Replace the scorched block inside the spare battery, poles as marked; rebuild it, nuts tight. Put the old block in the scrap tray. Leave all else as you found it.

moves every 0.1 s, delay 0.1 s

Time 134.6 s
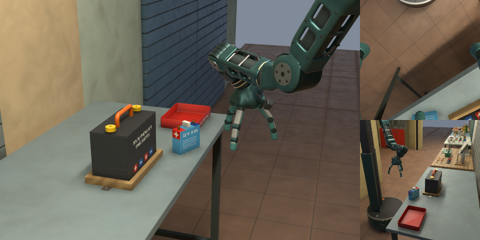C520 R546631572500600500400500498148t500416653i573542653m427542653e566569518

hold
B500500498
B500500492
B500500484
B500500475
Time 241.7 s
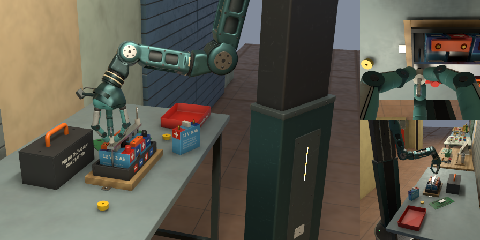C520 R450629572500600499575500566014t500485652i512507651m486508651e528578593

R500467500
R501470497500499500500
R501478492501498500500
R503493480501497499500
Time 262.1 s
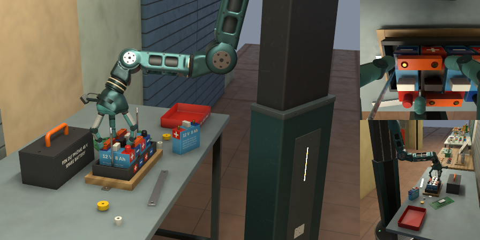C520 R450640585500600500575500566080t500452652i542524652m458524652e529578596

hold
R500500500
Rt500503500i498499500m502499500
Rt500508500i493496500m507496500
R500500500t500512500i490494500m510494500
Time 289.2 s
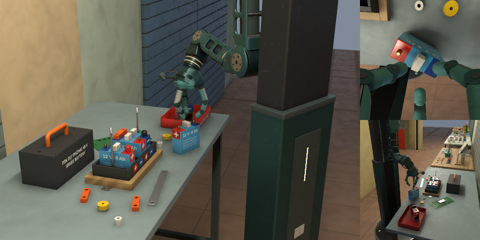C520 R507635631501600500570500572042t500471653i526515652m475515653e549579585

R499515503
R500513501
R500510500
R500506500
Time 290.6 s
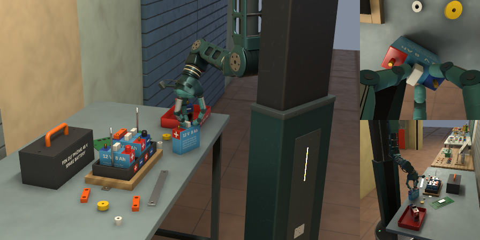C520 R506642632500600500569500572027t500478653i519511652m482511652e548579586

Ri496498500m504497500
Ri496498500m505497500
Ri496498500m505497500
Ri496498500m505497500
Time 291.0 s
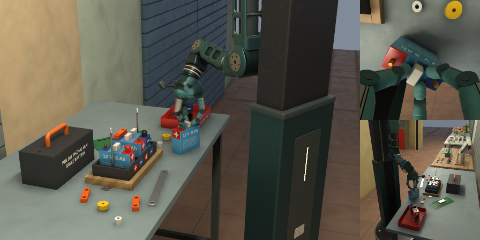C520 R507642632500600500569500572021t500477653i515509652m487508653e548579586

Ri496497500
Ri496497500
Rt500512495i487493492m514492491
Rt500524488i475486480m527485479
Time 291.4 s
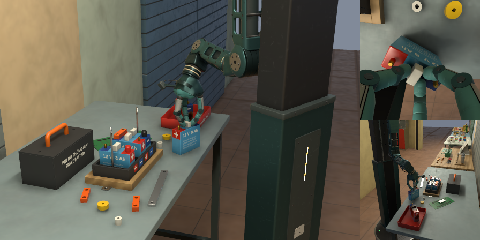C520 R507642632500600500569500572014t500477653i510506653m490506653e548579586

Rt500532481i469482470m534480468
R499497500i472484475m531482471
R500494500t500532481
R500491500i472484474
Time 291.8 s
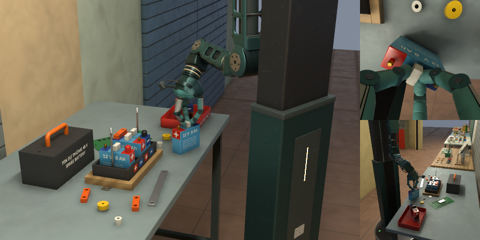C520 R507642632500600500569500572006t500479652i506503649m495503650e548579586

R500489500m530482472
R500489500
R500488500
R500490501500502500500
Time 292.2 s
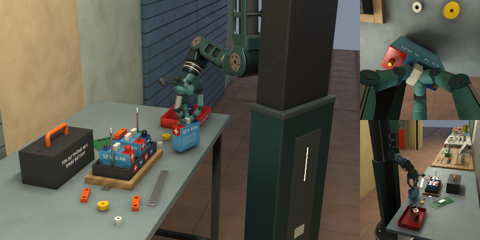C520 R507638632500600500569500572006t500479652i506503649m495503650e548579586

R500494503500505500500
R501497507500509500500
R502498511499513500500m529482473
R503499516500518500500
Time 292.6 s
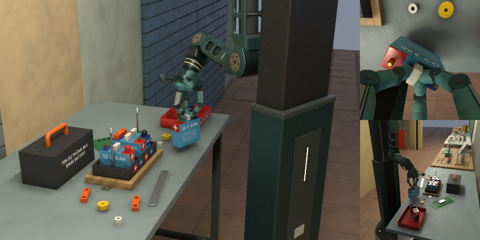C520 R507636634500600500576500566006t500479652i506503649m495503650e548579586

R503499520500523500500
R503498522500525500500m529482473
R503497522500526500500m529482473
R504498522501527500500m529482473
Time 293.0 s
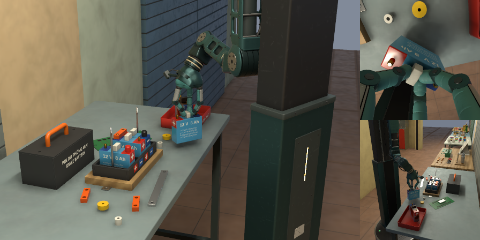C520 R508637643500600499593500537006t500479652i506503649m495503650e546579587

R504498523501528500500m528482473
R503498523501527500500t500532480m528482473
R503498522500526501500m528481474
R503498520500524501500m528481474
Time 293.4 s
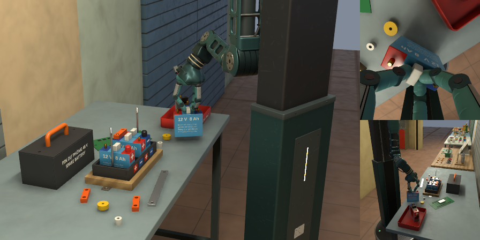C520 R509637652500600500600500498006t500479652i506503649m495503650e545579589

R503498517501521500500m528481474
R502498513501516500500m528481474
R501498509501511500500m528481474
R501499505501506500500m528481474
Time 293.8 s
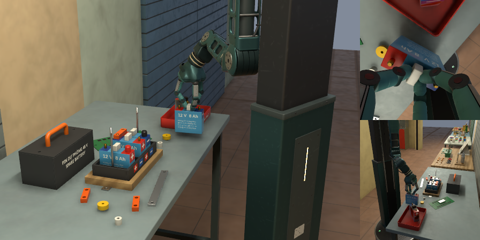C520 R510637659500600500595500470006t500479652i506503649m495503650e545579590

R500503501500503500500m528481474
R500506499m527481474
R500507500m527481474
R500506500m527481474
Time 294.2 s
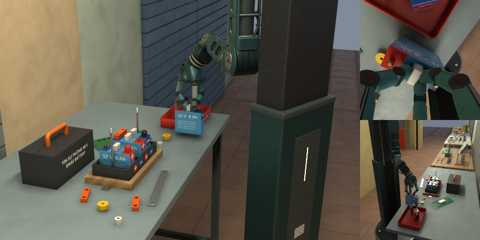C520 R510639660500600500594500466006t500479652i506503649m495503650e545579591

R501506500m527481474
R500504499m527481475
R500502500m527481475
Rm527481475
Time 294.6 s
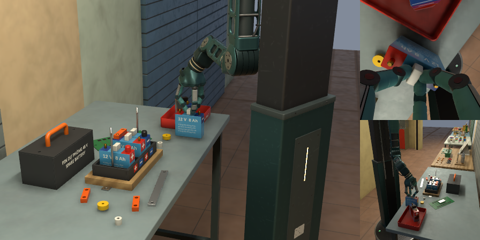C520 R510642660500600500594500466006t500479652i506503649m495503650e545579591

Rm527481475
Rt501532480m527481475
R500499499t500518492i484491489m515489489
R500498499t500501500i499500500m501500500
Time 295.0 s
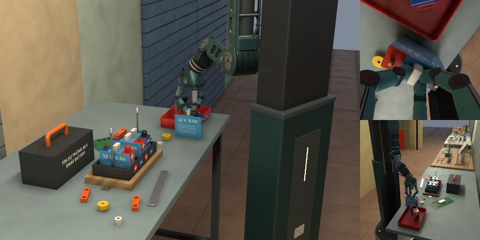C520 R510642660500600500594500466006t500479652i506503649m495503650e545579591

Rt500499500i501500500m499500500
Rt500499499i501501499m499501499
Rt500499499i501501499m499501499
Rt500499499i502501499m498501499
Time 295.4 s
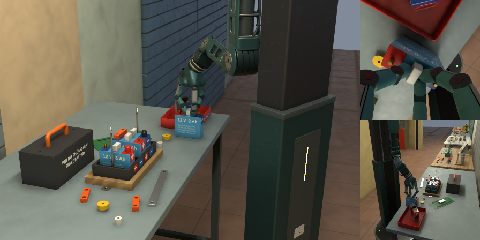C520 R510642660500600500594500466012t500476652i508505649m492504651e545579591

R500497500t500492500i513508502m487507501
R500493500t500490500i519511503m480512501
R500490500t500493500i515509502m484509501
R501489499t500499500i507504501m492505501
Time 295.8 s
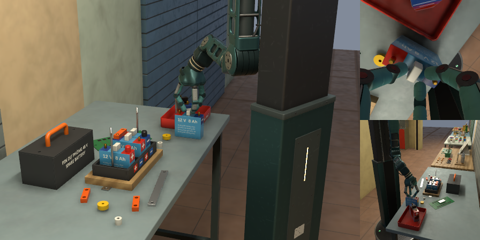C520 R510640660500600500594500466038t500467652i521512651m479512652e545579590

R500491500500497500500t500502500i502501501
R499495501500491500500t500504500
R497499502500482500500
R496501502500472500500
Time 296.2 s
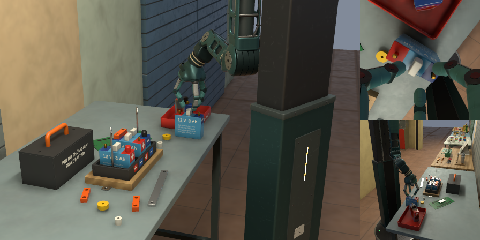C520 R510636660500600500597500475043t500469652i525515652m474515652e544579593

R495500502500465500500
R495500502500460500500
R494500502500460500500
R494500503499462500500
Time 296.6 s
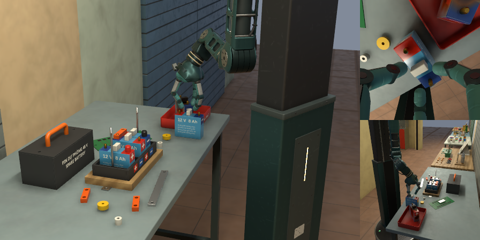C520 R508637661500600501596500527043t500471652i525515652m474515652e541579603

R496500502499468500500
R497500502500477500500
R498500501500487500500
hold
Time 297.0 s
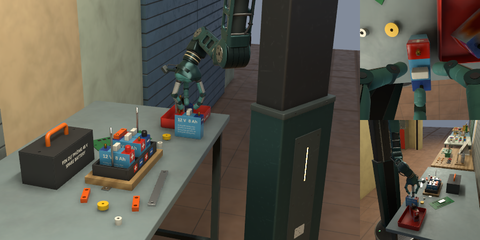C520 R506637662500600500577500563043t500471652i525515652m474515652e539578610

R500500499500499500500
hold
R500500500
R500503501
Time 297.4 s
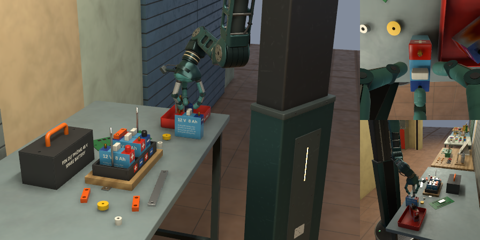C520 R506637661500600500576500565043t500471652i525515652m474515652e539578610

R500508500
R500512500500501499500
R500512499
R499508500500500500500
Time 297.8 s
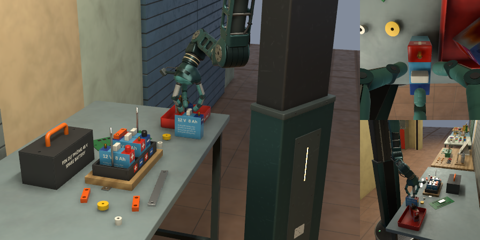C520 R506640662500600500576500565043t500471652i525515652m474515652e539578610

R500504500
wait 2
Rt500502500i498499500m502499500
Rt500504500i496498500m504498500
Ri496497500
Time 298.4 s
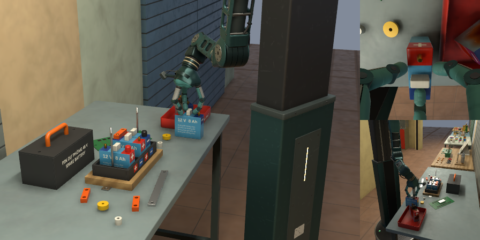C520 R506642662500600500576500565040t500472652i525514652m476514652e539578610

Rt500504500i496497500m504498500
Rt500504500i496497500m504498500
Rt500504500i496497500m504498500
Rt500504500i496497500m504498500
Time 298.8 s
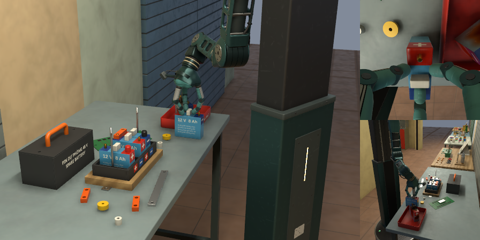C520 R506642662500600500576500565031t500476652i520512653m480512652e539578610

Rt500504500i495497500m499500500
Rt500504500i495497500
Rt500504501i495497500
Rt500504500i495497500
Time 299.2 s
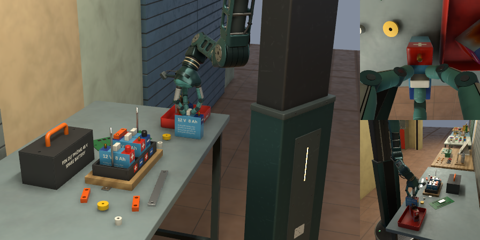C520 R506642661500600500576500565022t500482652i514508653m480511652e539578610

Rt500505500i495497500
Rt500505500
Rt500503500i498499499
Rt500508496i488493493m512493495
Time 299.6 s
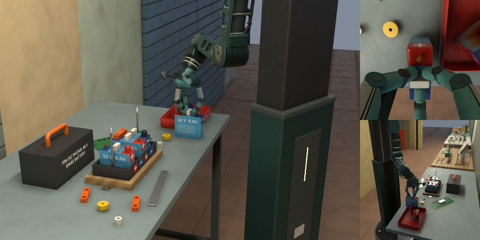C520 R506642662500600500576500565015t500487653i510506653m480512652e539578610

Rt500514491i479488485m521488489
Rt500514492i479488486m521488489
R500496500t500514492i478488484m524486486
R500492500t500516490i476486480m528484482
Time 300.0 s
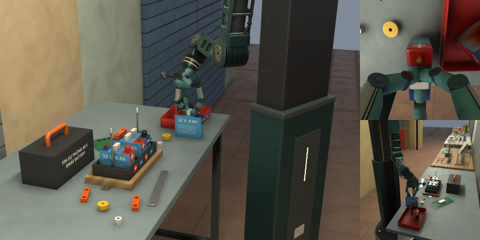C520 R506642662500600500576500565008t500492650i506504651m481511652e539578610

R499487500t500516489i475485479m530483480
R498483497t500519487i472484475m533481476
R493475487t500521485i469482471m536480473
R488471475t500522484i468482469m536479472
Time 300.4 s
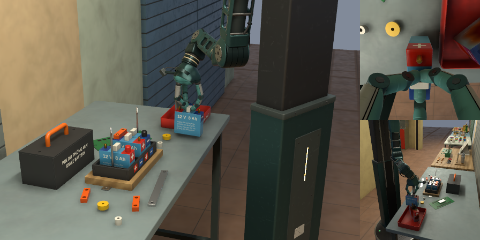C520 R506637661500600500576500565006t500493649i506503651m482511652e539578608

R482472464
R478476457
R477477455
R477477455
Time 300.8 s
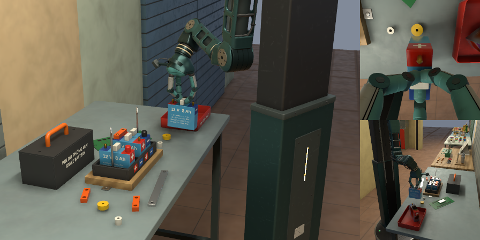C520 R499627648500600500576500565006t500494649i505503651m482511652e541579600

R477477455500499500500
R476477455
R476477455
R476477454499500501500
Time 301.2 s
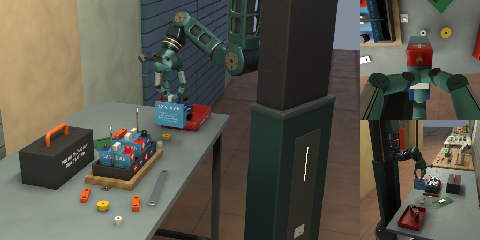C520 R488617626501600501576499565006t500494649i505503651m482511652e546579593

R475478454
R473479456
R468482459
R463485461499499500500
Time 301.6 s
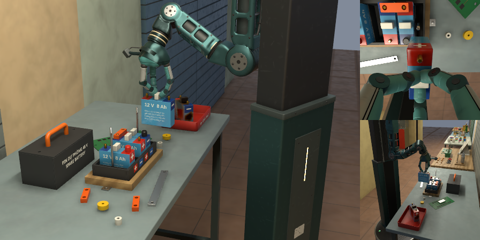C520 R477608607500600501575499566006t500494648i505503650m481511652e544579595

R458491465
R456496470
R462503477
R472509484
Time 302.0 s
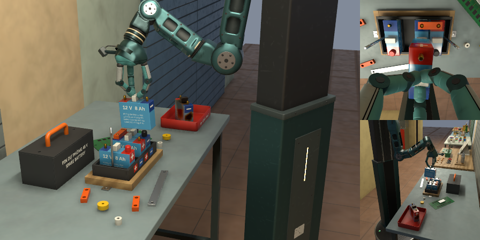C520 R460606593501600500575499566005t500495648i505503650m482510652e530578597

R485511492
R494509498
R499504501
R501501501500500501500
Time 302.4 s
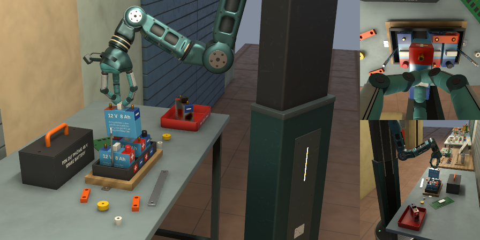C520 R454611589501600500575499566005t500495648i505503650m482510652e528578597

hold
hold
R500499501499499502500
R501501501499497504500
